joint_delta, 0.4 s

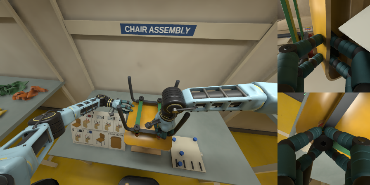R joints 105 38 -105 128 -85 78 -120, 340 -84 1058, 0 0 -100, 88 48 0, 3, tips 19 -10 130, 19 9 130, -19 9 130, -19 -10 130. L joints 56 36 -82 55 -19 73 61, 512 88 979, -11 -98 -17, 10 16 -98, 1, tips 18 10 130, 19 -7 130, -19 -7 131, -19 11 130. Torso joints 799. Base. Camera 137 8 1503, 72 6 -70, 8 -100 0

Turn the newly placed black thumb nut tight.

R517497486505504488954497t500510496i500485493m500484493r500516492 L502506498511497491503499t500474484i500531480m499533477r499459462 B500500500
